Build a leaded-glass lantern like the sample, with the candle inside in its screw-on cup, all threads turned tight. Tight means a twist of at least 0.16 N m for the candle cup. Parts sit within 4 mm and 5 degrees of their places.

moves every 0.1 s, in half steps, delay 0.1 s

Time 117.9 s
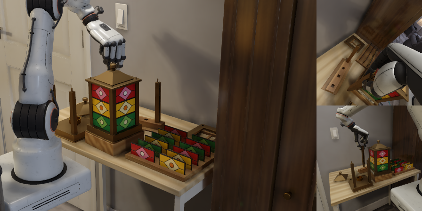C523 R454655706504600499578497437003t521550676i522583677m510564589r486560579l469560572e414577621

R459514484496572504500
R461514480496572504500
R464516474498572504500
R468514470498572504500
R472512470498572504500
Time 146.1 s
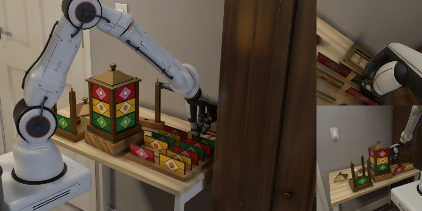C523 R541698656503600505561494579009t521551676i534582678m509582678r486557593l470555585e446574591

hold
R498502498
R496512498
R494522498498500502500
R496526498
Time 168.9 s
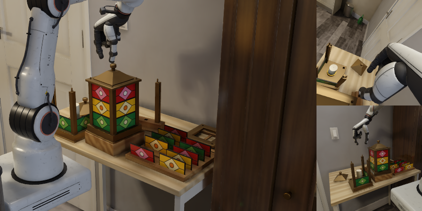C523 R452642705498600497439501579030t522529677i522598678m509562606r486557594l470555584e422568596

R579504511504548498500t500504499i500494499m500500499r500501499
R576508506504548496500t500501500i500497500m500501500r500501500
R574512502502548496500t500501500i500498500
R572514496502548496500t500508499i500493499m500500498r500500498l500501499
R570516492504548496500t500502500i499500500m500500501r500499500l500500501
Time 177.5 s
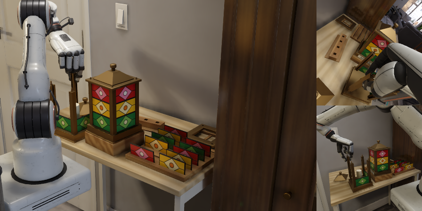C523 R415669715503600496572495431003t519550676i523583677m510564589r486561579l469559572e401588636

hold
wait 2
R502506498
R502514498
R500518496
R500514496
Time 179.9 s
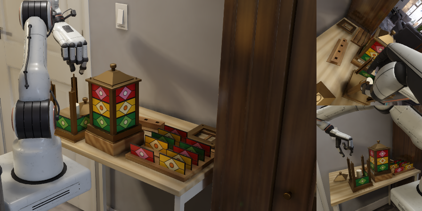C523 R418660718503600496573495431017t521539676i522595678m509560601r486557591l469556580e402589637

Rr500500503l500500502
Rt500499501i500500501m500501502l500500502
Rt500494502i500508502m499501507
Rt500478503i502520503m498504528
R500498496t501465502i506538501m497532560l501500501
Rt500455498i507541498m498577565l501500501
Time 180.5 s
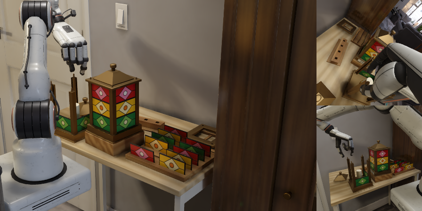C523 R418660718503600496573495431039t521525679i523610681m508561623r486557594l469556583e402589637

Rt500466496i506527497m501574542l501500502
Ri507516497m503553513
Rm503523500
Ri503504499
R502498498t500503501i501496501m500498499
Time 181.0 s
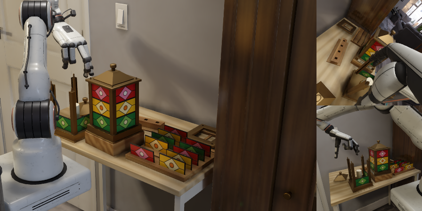C523 R417660718503600496573495431136t521485675i534648677m509646679r486557594l470556585e402589637

R510498497t500509502i500490501m500489500
R522496495500496500500t500514501i500488500m500489499
R540494492500492500500t500512501i500489500m500488500
R554494491502488500500t500509499i500490499m500488500
R569494488502486500500t500510499i500488500m500488500
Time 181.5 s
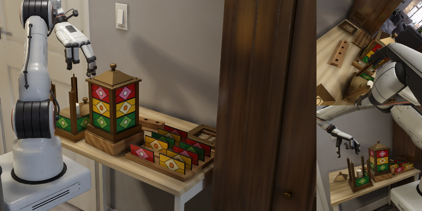C523 R424660718503600496575495435113t521499677i534633678m509633678r486557594l470556585e405586634

R581496483500482500500t500510500i500488500m500488500
R591498479500480498500t500512500i500487500m500488500
R593500475500478498500t500512500i500488500m500488500
R592502471500476498500t500510500i500488500m500488500
R590504467502476498500t500510500i500488500m500488500
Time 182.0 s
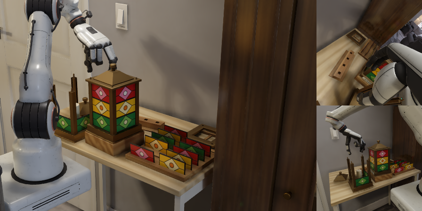C523 R447660713503600497586496450076t521516677i534613678m509613678r486557594l470556585e412579624

R588508463502474498500t500510500i500488500m500488500
R588512457500474498500t500510500i500488500m500488500
R583516453500472498500t500510500i500488500m500488500
R581518449502472496500t500510500i500488500m500488500
R579520445502472496500t500511500i500488500m500488500
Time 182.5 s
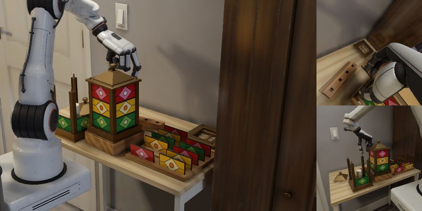C523 R471664703503600498596496474042t521531677i534594678m509594678r486557594l470556585e417571609

R577524443502470498500t500511500i500493500m500494500
R577524443500470498500t500511500i500494500m500495500
R577524443500472496500t500511500i500496500m500496500
R575524442502472496500t500503499i500496499m500496499l500500499
R577526439502470498500t500501500i500499500m500498500l500499500
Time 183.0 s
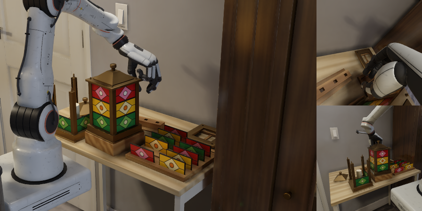C523 R492672689504600499600496501014t521548677i534583678m509583678r486557594l470556585e419567595

R575526440502470498500t500501500i500499500m500499500
R573526440500470496500t501508498i499497499m500497499r500501498l500500498
R568526436500470496500t500502500i499500500m500501500r499500500l500501500
R564526432502470498500t500501500i500501500m500501500r500500501
R554526433502472498500
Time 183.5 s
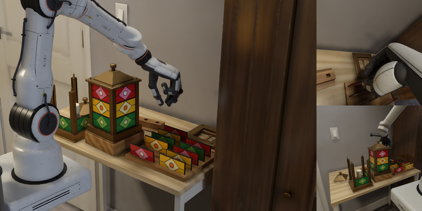C523 R512679673504600501595496530008t522551676i533580678m509581677r486557593l469556584e421566588

R545524439500474498500l501500500
R533520450500478498500
R522516461502482498500
R516512467502484498500
R512510469500486498500
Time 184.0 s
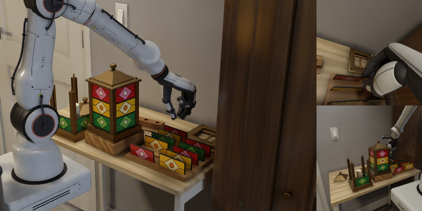C523 R521686660504600503586495550010t521551676i534582678m509582678r486557594l470556584e423566586

R510510473500488500500
R507510478500490500500
R507510478500490500500
R505510476500488500500
R506512474500488500500
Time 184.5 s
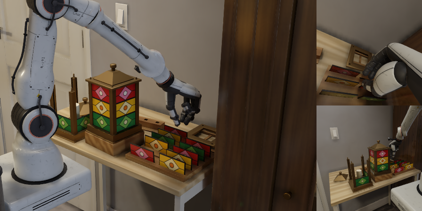C523 R524689654504600503580495559010t521551676i534582678m509582678r486557594l470556584e425567585

R506514474500486500500
R506516472500484500500
R510518465500482500500
R512520459500478498500
R512520459502478498500
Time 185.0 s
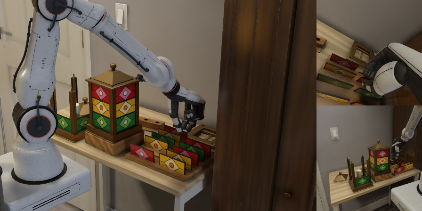C523 R526693646503600504570495571010t521551676i534582678m509582678r486557594l470556584e430567584

R510516465502482500500
R507514476500488500500
R503514486498494500500
hold
R500502498
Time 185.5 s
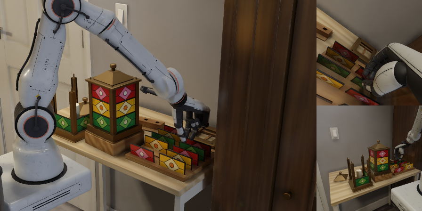C523 R528697639503600505561494579010t521551676i534582678m509582678r486557594l470556584e434569584

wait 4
R498498500
hold
R498500500
hold
hold
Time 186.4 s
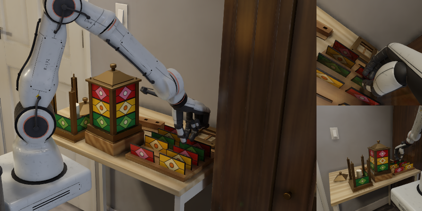C523 R528698639503600505561494579010t521551676i534582678m509582678r486557594l470556584e434569584

hold
R498510500500498500500
R498524500
R500530500
R500524500
R498514498
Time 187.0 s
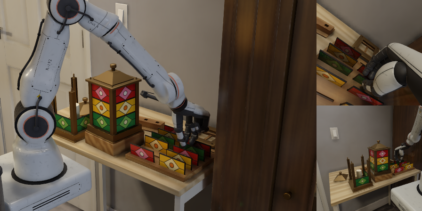C523 R528703640503600505561494579010t521551676i534582678m509582678r486557594l470556584e438570585

hold
hold
hold
Rt500504500i500496500m500496500
hold
Rt500504500i500495500m500495500
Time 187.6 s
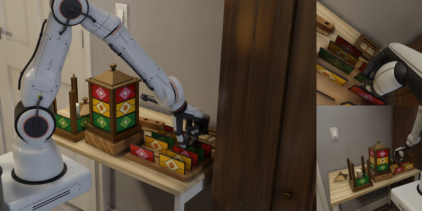C523 R528704640503600505561494579006t522553676i534580678m509580678r486557594l470556584e439570585

Rt500504500i500495500m500495500
Rt500499500i500495500m500495500
Rt500506498i499498499m500498499r500500499l500500499
Rt501514495i498496497m499496497r500500496l500500496
Rt502521493i498494497m499495496
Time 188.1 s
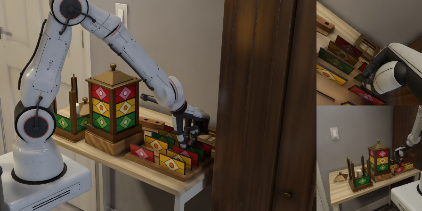C523 R528704640503600505561494579001t521553677i534576678m509576678r486557593l470556584e439570585

R500494500t502518494m499493496r500500496l501501496
R500484500i498491497m499492496r500500496l501501496
R500474500r500500496
R498466500r499501496l500501497
R498450500r499501496l500501497
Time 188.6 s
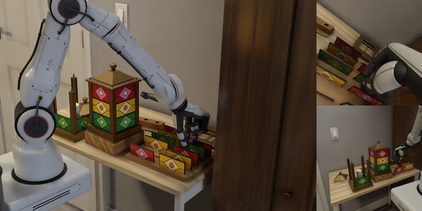C523 R528700640503600505561494579000t521556676i533576678m508577678r487557587l470557578e436569584

R498426500
R490408509m500492496r500501496l500501497
R473402526500500500500
R453406547
R436410564r500502498l500501499
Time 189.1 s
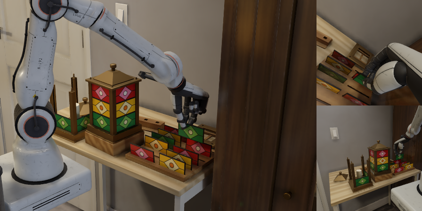C523 R524679643504600505561493579000t521556676i533576678m509577678r486558581l469559573e419565580

R424412573
R424414573
R424414575r499502499
R424414575
R422416575
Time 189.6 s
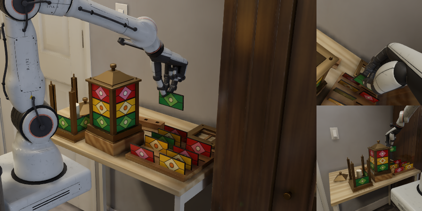C523 R504656663504600504561494579000t521556676i533576678m509577678r486561580l469560573e404565572

R418420575
R414430571
R406436572
R398448568
R392456566
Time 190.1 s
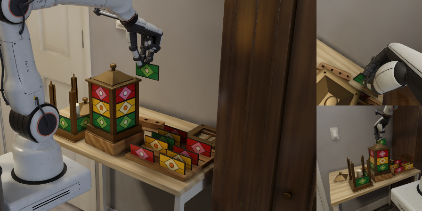C523 R481637682504600504561494579000t521556676i533576678m509577678r485561579l469560573e403566565

R387468563
R383480559500498504500
R379490555
R375498553
R377500551
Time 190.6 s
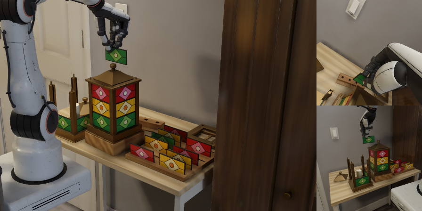C523 R449630699504600504561494579000t521556676i533576678m509577678r485561579l469560573e408566566

R383502549
R402512540
R428532528
R457554517
R482576505
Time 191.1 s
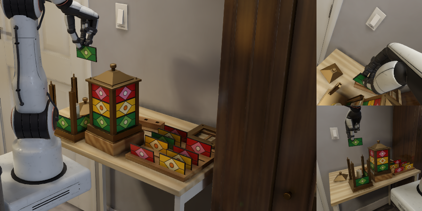C523 R423634710504600504561494579000t521556676i533576678m509577678r485561579l469560573e410565575

R498576500500498502500
R504556496
R504528496
R502510496
hold
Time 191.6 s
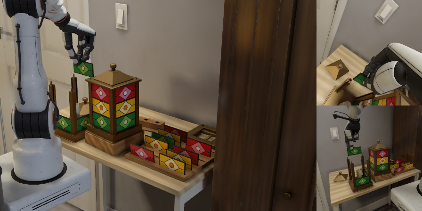C523 R422649710504600504560495580000t521556676i533576678m509577678r485561579l469560573e410565577

hold
hold
hold
R502498498
R504498498
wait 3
R500510498
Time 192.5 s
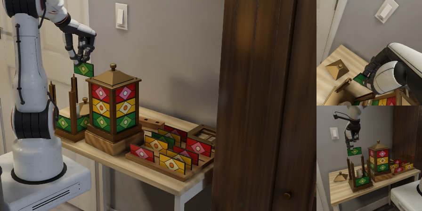C523 R422649710504600504560495580000t521556676i533576678m509577678r485561579l469560573e410565577

R500522498500502500500
R500528500
R500524500
R502514498
hold
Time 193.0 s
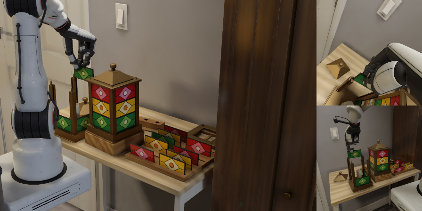C523 R422655710504600503561495579000t521556676i533576678m509577678r485561579l469560573e410565579

hold
hold
R500516498
R500536498
R502558496
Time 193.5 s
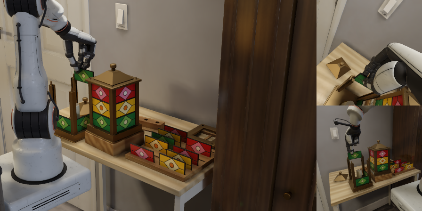C523 R422659710504600504561495579000t521556676i533576678m509577678r485561579l469560573e410565580

R502570496
R502576498
R500576498
R500576498
R500576498
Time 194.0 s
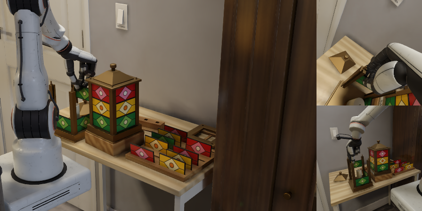C523 R422680710504600503561495579000t521556676i533576678m509577678r485561579l469560573e409566589

R502576496500502500500
R502570496
R502554498
R500534498
R500514498t501516495
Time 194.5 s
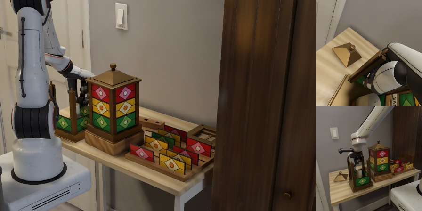C523 R422697710504600503562495579000t521556676i533576678m509577678r485561579l469560573e409568599

hold
R502498498
hold
Rt501512496i499493498m500493497
R500498498t500504499i500498499m500498499
R500498498500498500500t500499500i500501500m500501500
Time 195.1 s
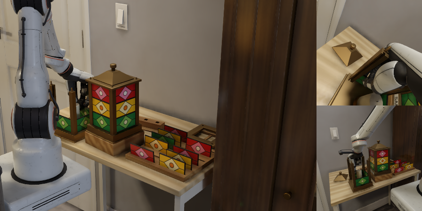C523 R422697710504600503562495579000t521556676i533577678m509577678r485561579l469560573e409568599

Rt500499500
R502496498t500498500i499502500m500502500
R500484498502502500500t500498500i500502500m500502500
R500470498t500498500i500503500m500503500
R500448498r500500501l500500501
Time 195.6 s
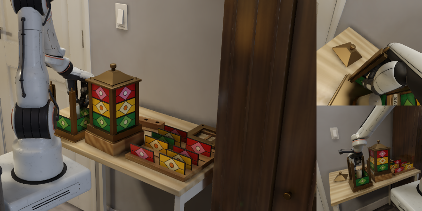C523 R422694710504600504562494579006t521553677i533580678m509580678r485561579l469560573e409567597

R502430498i500502500r500499502l500500504
R502410498t500499500m500501500r500497508l501497507
R502396498r500498505l502495506
R500388498r500498509l502497505
R500386498r500499507l501498504
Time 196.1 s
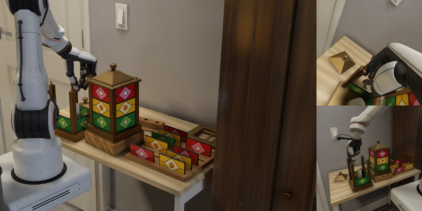C523 R422670710504600504562494579009t521551677i533582678m509582678r486558587l470556580e410565583

R500380500i501500500r500499506
R502374500r500500503l500500503
R506372496498502500500
R512374491498506500500r500500501
R523394483498516500500
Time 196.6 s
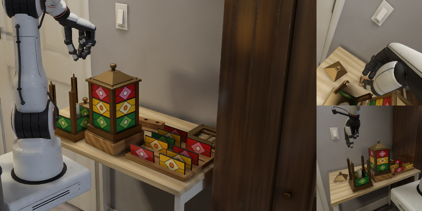C523 R423637709504600504563495577009t521551677i534582678m509582678r486557594l469555584e410565575

R540418472498528500500
R564450456500544500500
R581476443500556500500
R596492432498566500500
R602498430498570498500
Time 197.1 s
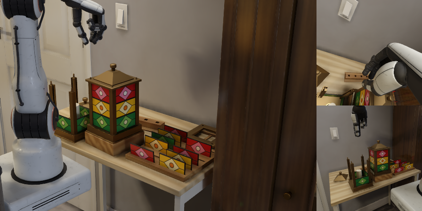C523 R440624697504600503590496544009t521551677i534582678m509582678r486557594l469555584e410565572

R606500428498574498500
R606502428496574498500
R602510430496574498500
R596520432496574496500
R588528437496574496500
